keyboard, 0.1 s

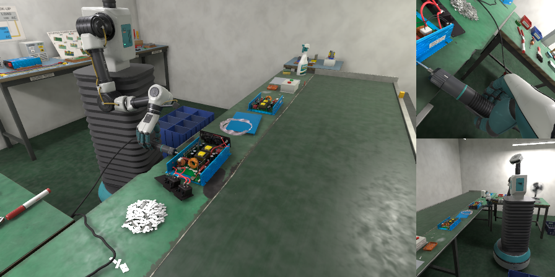R -244 535 920, 3 100 6, -47 7 -88, 33, tips 16 19 124, 21 66 126, 4 67 126, -13 67 121, -27 63 109. Base. Camera 556, 0 48 88, 100 0 0

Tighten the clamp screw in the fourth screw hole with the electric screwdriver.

> x15 thumb -1 0 -1
